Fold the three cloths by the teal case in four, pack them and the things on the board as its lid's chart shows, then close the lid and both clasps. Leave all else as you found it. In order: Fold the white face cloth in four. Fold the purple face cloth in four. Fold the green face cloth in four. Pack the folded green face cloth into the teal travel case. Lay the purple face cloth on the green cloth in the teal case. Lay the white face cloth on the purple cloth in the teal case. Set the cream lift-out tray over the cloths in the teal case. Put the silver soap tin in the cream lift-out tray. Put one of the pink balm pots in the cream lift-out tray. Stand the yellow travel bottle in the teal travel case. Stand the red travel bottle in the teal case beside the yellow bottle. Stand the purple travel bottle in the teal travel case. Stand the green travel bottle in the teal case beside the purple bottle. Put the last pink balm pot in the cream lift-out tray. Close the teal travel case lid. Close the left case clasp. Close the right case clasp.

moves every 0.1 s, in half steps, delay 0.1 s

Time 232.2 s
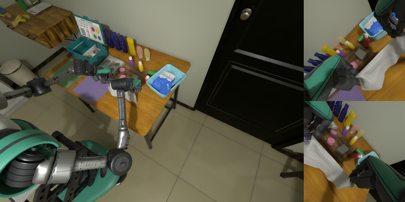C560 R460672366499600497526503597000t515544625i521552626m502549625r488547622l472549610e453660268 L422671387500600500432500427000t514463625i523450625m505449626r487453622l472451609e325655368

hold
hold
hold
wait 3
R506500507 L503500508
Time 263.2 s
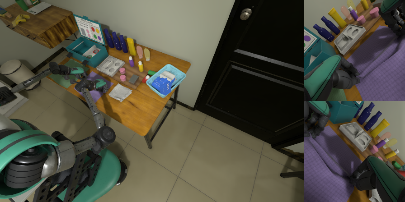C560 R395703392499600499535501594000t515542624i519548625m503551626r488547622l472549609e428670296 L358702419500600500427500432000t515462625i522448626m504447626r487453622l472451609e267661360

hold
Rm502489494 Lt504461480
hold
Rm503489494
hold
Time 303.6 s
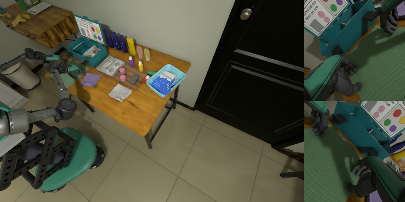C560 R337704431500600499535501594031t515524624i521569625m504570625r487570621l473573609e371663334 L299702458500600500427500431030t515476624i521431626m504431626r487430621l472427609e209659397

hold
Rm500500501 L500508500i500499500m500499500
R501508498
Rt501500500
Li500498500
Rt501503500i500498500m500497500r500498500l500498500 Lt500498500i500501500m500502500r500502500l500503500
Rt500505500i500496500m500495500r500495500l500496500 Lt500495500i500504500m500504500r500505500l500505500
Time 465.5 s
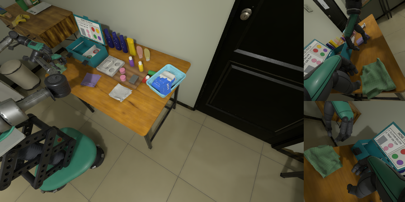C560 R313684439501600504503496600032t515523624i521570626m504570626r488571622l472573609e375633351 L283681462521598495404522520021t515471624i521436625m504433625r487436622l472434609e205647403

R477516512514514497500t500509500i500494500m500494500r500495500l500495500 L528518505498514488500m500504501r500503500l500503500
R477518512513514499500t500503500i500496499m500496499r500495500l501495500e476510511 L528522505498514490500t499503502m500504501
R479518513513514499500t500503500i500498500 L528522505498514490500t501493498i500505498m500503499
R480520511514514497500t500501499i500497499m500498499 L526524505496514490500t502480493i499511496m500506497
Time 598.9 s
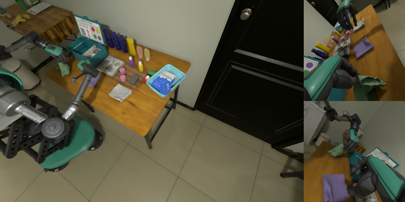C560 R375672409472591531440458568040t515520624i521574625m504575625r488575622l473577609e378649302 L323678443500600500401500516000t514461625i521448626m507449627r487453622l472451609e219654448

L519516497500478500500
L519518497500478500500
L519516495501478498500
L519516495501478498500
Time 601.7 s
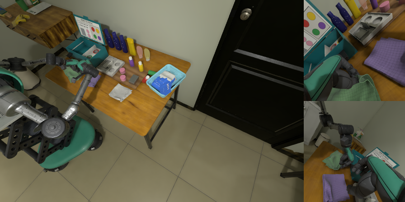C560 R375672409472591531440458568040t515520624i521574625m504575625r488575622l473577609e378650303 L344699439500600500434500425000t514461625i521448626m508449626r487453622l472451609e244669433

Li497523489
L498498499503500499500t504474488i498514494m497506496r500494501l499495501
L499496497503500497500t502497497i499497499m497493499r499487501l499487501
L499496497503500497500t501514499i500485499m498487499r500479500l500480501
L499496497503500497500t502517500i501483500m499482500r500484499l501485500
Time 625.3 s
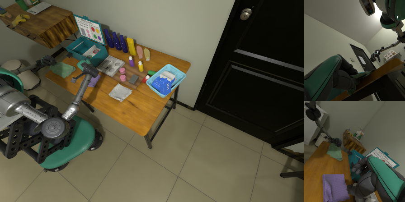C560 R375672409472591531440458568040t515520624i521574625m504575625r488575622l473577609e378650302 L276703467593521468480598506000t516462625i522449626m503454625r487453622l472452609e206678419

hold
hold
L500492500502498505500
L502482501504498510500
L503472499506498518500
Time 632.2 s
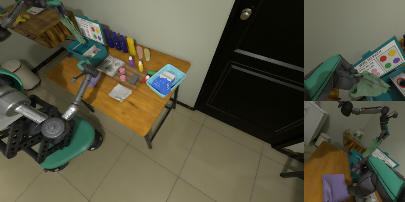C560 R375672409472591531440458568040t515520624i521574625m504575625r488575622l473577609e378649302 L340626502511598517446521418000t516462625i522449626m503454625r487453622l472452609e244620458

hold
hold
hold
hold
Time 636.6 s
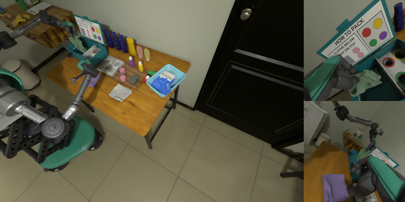C560 R375672409472591531440458568040t515520624i521574625m504575625r488575622l473577609e378649302 L337662498501600500446501416000t516462625i522449626m503454625r487453622l472452609e243634456

L487522479
L487522479
L487522479
L487520479
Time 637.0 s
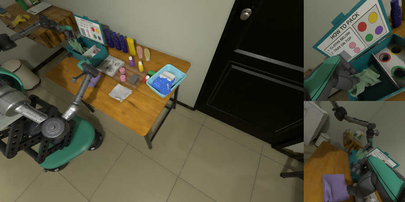C560 R375672409472591531440458568040t515520624i521574625m504575625r488575622l473577609e378649302 L334667494501600500446501416000t516462625i522449626m503454625r487453622l472452609e239638455

L487522479
L488522482
L489522480
L487520479
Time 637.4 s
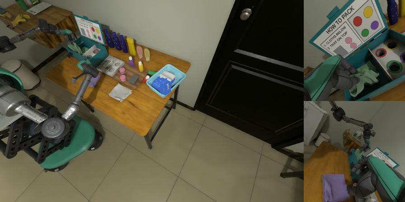C560 R375672409472591531440458568040t515520624i521574625m504575625r488575622l473577609e378649302 L331672490500600500446500416000t516462625i522449626m503454625r487453622l472452609e235641455

L487522479e480506500
L488522482
L491518485
L492512488
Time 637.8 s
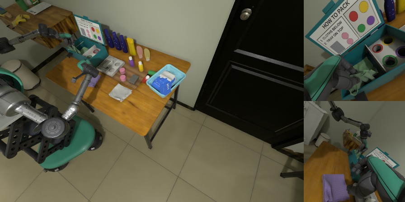C560 R375672409472591531440458568040t515520624i521574625m504575625r488575622l473577609e378650303 L329677486500600500446500416000t516462625i522449626m503454625r487453622l472452609e231643455

L496506494
hold
L500500500
hold
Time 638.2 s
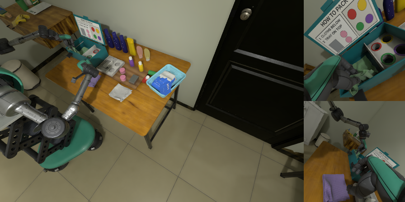C560 R375672409472591531440458568040t515520624i521574625m504575625r488575622l473577609e378650303 L328678485500600500446500416000t516462625i522449626m503454625r487453622l472452609e230644454

hold
L502498505499500502500
L506500511497500503500
L511500520495500502500
L513502525494500504500
L514502528494500504500
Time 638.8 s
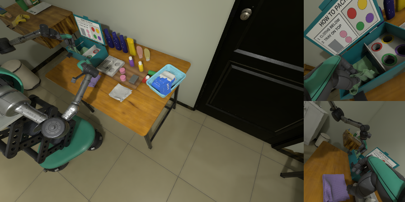C560 R375672409472591531440458568040t515520624i521574625m504575625r488575622l473577609e378649303 L329678487499600498446498416000t516462625i522449626m503454625r487453622l472452609e232643454

L517502527494502504500
L515506526
L513508525
L513510525
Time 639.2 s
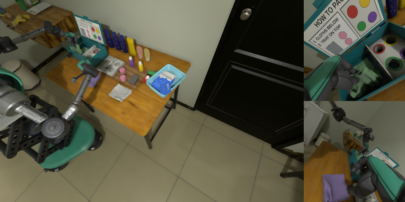C560 R375672409472591531440458568040t515520624i521574625m504575625r488575622l473577609e378649303 L333679492496600494446493416000t516462625i522449626m503454625r487453622l472452609e238642454

L513512525
L514516523
L513518521
L513518521503500497500
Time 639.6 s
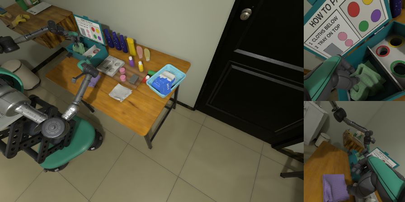C560 R375672409472591531440458568040t515520624i521574625m504575625r488575622l473577609e378649303 L336682497496600494446493416000t516462625i522449626m503454625r487453622l472452609e242641453

L512518518508500497500
L510520517509500495500
L511522515509500495500
L509522515509500493500
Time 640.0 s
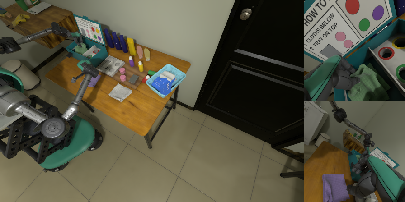C560 R375672409472591531440458568040t515520624i521574625m504575625r488575622l473577609e378649303 L338686502498600497445497416000t516462625i522449626m503454625r487453622l472452609e245642452

L507524514509500493500
L505526513509498495500
L505528509509500495500
L506528507509500495500
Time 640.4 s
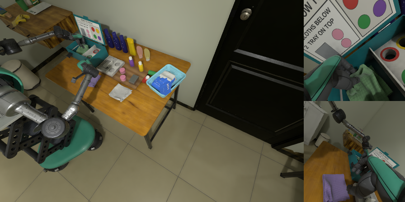C560 R375672409472591531440458568040t515520624i521574625m504575625r488575622l473577609e378650303 L340691505502600504446504416000t516462625i522449626m503454625r487453622l472452609e246644451

L504528506509500495500
L503524503506500496500
L502516501504500495500
L500508500
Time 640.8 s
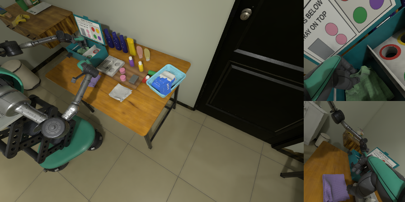C560 R375672409472591531440458568040t515520624i521574625m504575625r488575622l473577609e378650303 L341697506505599509446510417000t516462625i522449626m503454625r487453622l472452609e245647450

hold
hold
hold
L500498500502500501500t503467483i497520491m502506496r500499500l500498500e498494504
L499498502503500499500t501483492i498507496m501496498r500493500l499491501
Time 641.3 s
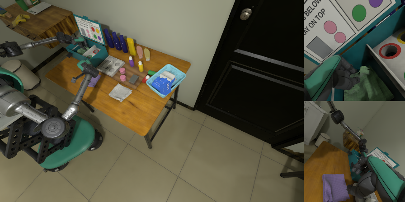C560 R375672409472591531440458568040t515520624i521574625m504575625r488575622l473577609e378650303 L341698506507599510446512417000t516462625i522449626m503454625r487453622l472451609e245648450

L499498502503500497500t500503498i499491500m500482502r500485500l499485501
L500500500503500497500t499510499i500486500m499480502r500484500l500483500
Lt499514501i500484500m500485500l501490499
L500500500503500499500t499510501i500491499m500494499r500494500l501495499
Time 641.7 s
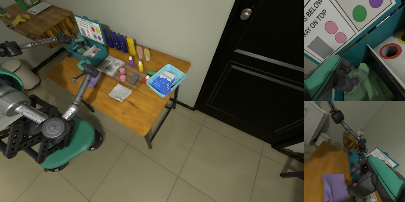C560 R375672409472591531440458568040t515520624i521574625m504575625r488575622l473577609e378650303 L342698507508599512446515417007t515463623i521442626m504439626r487440622l471438610e244648450

L501498503505500498500t500503500i500498499m500496499
Li500502500
L502498501t500499500m500497500
Lt500499500i500499500r500502500l500501500
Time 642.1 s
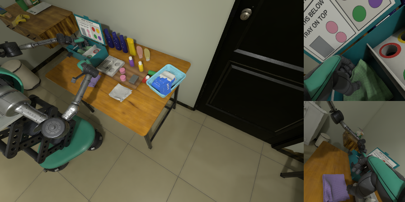C560 R375672409472591531440458568040t515520624i521574625m504575625r488575622l473577609e378650302 L342698507509598515446517417023t515472624i521434625m504435625r487434622l472433609e243649450

Lt500495499i500501499m500501500r500504500l500504500
Lt501490498i500503499m500502500r500504500
Lt501490498i500504499m500503500
L500498500501500498500t501493498
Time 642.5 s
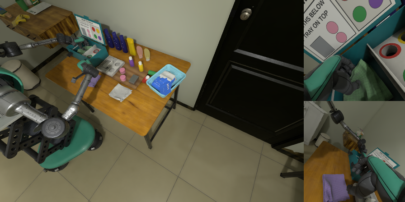C560 R375672409472591531440458568040t515520624i521574625m504575625r488575622l473577609e378650302 L342698507509598515446517417015t515465623i521436625m504435625r487438622l472436609e243648450

L500496500503500497500t500498500m500502500r500502500l501501500
L501492503506500496500t500502501m500501500
L503486503509500495500t499504502i500499501l500501500
L503482503509500493500t499504501r500501500l500502500
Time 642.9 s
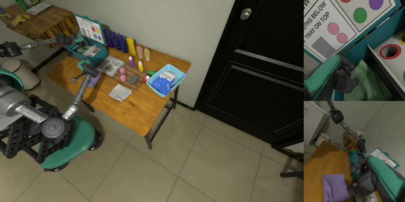C560 R375672409472591531440458568040t515520624i521574625m504575625r488575622l473577609e378650303 L342697507511598517447520418009t516462622i521438624m504437625r487439622l473437609e243649450

L501478503509500493500r500501500
L499476502506500496500r500502500
L500472500503500497500t500502501
L500470500
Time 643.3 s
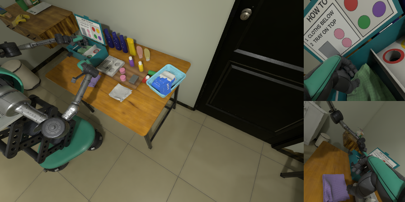C560 R375672409472591531440458568040t515520624i521574625m504575625r488575622l473577609e378650302 L343693508515596523448527419014t515466623i521437625m504437625r487441622l473439609e241649450

L499468497t500504501i500499500m500499501r500498500l500498500
L497468497t500505500i500498500m500497500r500492500l500493500
L497474497t500504500m500498500r500493500
hold
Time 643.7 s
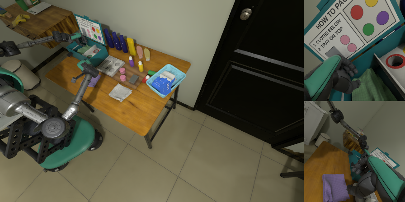C560 R375672409472591531440458568040t515520624i521574625m504575625r488575622l473577609e378650303 L342686508515596523448528419018t515469624i521436625m504436625r487439622l473437609e239648451

hold
hold
hold
L497500497497500501500
L493500495495500502500
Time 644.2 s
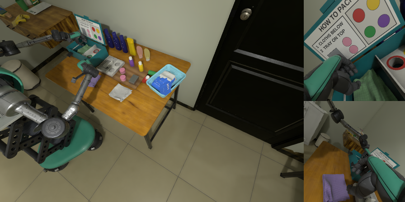C560 R375672409472591531440458568040t515520624i521574625m504575625r488575622l473577609e378650303 L342685508515596523448528419022t515471624i521435625m504435625r487434622l472432609e239647451

L492502492491500505500
L491504490490500509500
L489508489488500508500
L489510489488500508500
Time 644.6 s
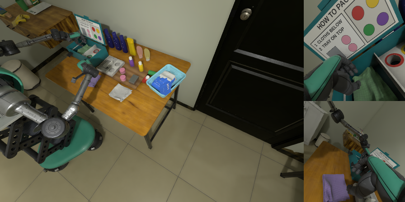C560 R375672409472591531440458568040t515520624i521574625m504575625r488575622l473577609e378650303 L341686506512598518447521418022t515471624i521435625m504435625r487434622l472432609e239647452

L489514489488500508500
L491516490488500508500
L491518490488500508500
L493518491488500508500
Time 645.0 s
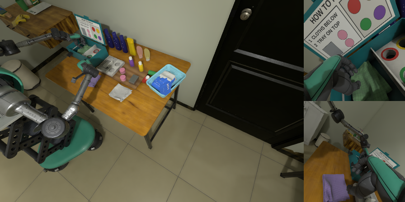C560 R375672409472591531440458568040t515520624i521574625m504575625r488575622l473577609e378650302 L338689503506599509446511417022t515471624i521435625m504435625r487434622l472432609e240646452

L493520491491500507500
L492524492491500505500
L492530492491500505500
L492530492493500506500
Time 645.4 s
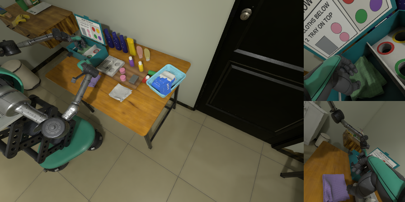C560 R375672409472591531440458568040t515520624i521574625m504575625r488575622l473577609e378650302 L336694501501600501446502416022t515471624i521435625m504435625r487434622l472432609e241647451

L494528493494500504500
L496520494495500502500
L497510497
hold
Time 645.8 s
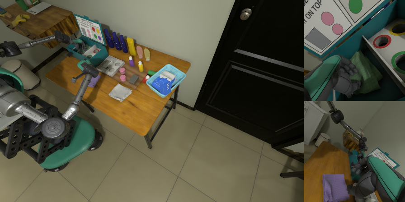C560 R375672409472591531440458568040t515520624i521574625m504575625r488575622l473577609e378650302 L336699500499600497446497416022t515471624i521435625m504435625r487434622l472432609e242648450

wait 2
L500500500
hold
L500502500
L500502500
L500502500
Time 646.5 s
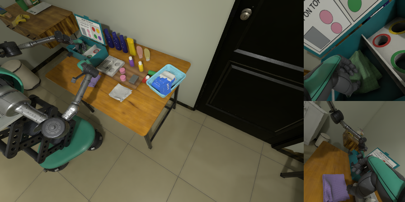C560 R375672409472591531440458568040t515520624i521574625m504575625r488575622l473577609e378650302 L335699500498600497446497416022t515471624i521435625m504435625r487434622l472432609e242649450

L500502500
hold
L500502500
hold
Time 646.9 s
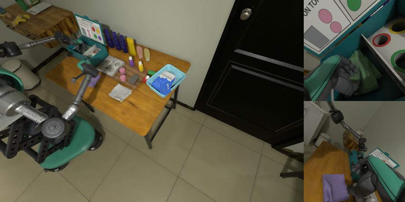C560 R375672409472591531440458568040t515520624i521574625m504575625r488575622l473577609e378650302 L335700500499600497446497416021t515471624i521435625m504435625r487434622l472432609e242649450

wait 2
L499500497
L495502496
L496502494
L496500494i500500501
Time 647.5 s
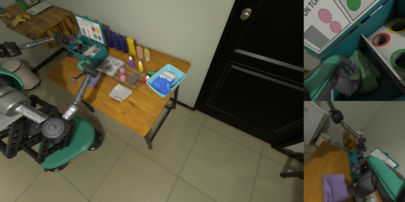C560 R375672409472591531440458568040t515520624i521574625m504575625r488575622l473577609e378650302 L335700499499600497446497416022t515471624i521434625m504435625r487434622l472432609e241649450

L494502493
L495502491
L495502491
L494504493499500502500i500503499
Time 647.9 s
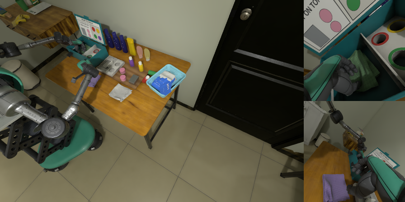C560 R375672409472591531440458568040t515520624i521574625m504575625r488575622l473577609e378650303 L334700498499600497446497416023t515472624i521433626m504435625r487434622l472432609e240650450

L496504494
hold
L498502499
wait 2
L498502499
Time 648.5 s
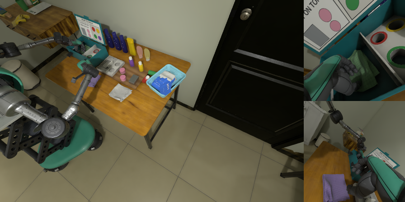C560 R375672409472591531440458568040t515520624i521574625m504575625r488575622l473577609e378650303 L334700497498600497446497416022t515472624i521435626m504435625r487434622l472432609e239650450

L495502496
L494502493
L494502493
L496502494i499502499
L496502494
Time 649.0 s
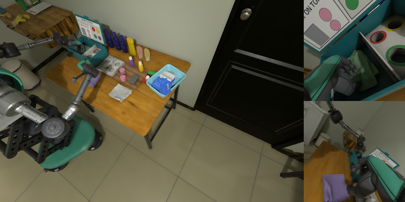C560 R375672409472591531440458568040t515520624i521574625m504575625r488575622l473577609e378650302 L333700496498600497446497416022t515472624i521435626m504435625r487434622l472432609e238650450

L496502494
hold
hold
Li501500500
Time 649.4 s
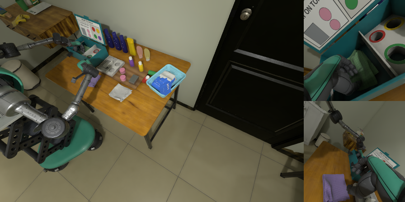C560 R375672409472591531440458568040t515520624i521574625m504575625r488575622l473577609e378650303 L332700495498600497446497416021t515472624i520436625m504435625r487434622l472432609e237651450

L500500500i501500501m500499501
Rt500505500i500495500m500495500r500495500l500496500 L500492500t500506500i501493501m500492501r500493500l500494500
R499502502498498499500t500509499i500496500m500498500l500495500 L503478503501500498500t500512500i500485500m500485500r500490500l500488500
R498504506497496497500t500502500i500499500m500498500r500498500l500499500 L504458506503500497500t500516500i500479499m500482499r500486500l500485500
R495506507497496497500t500503500i500498500m500498500r500498500l500498500 L504440506505500498500t500518500i500482500m500483500r500487500l500483499
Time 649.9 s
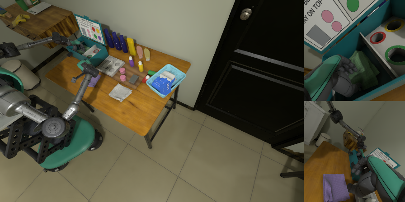C560 R375673409472591530439459568031t515525624i521570625m504572625r488571622l473573609e379649303 L333698496499600498446497416040t515479624i521425625m504424625r487427622l472424609e237650450

R495506507498496495500t501513497i500492498m500495499 L502426505505502498500t500514500i500489500m500489500r500486500l500488499
R496508505498494495500t500502500i500498500m500499500 L497420501504508495500t500508500l500493499
R495508507498494495500t500496500m500499500 L494416499504514495500
R495508507495494496500m500501500 L489420500506516496500e476472516
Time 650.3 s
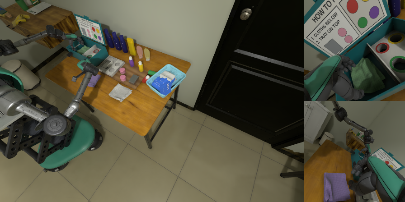C560 R375674411474592528435462566022t515531623i521567625m504569625r488570622l472572609e381648305 L333682496501600501443502418069t515495624i521411625m504411625r487411622l472409608e236646453

R495508507495494496500 L486428498506516496500e472474514
R495508507497494497500t500499501 L482444497504516495500e467482510
R495510507497494497500 L477458497505520493500
R495510507498494495500 L470468498506526492500
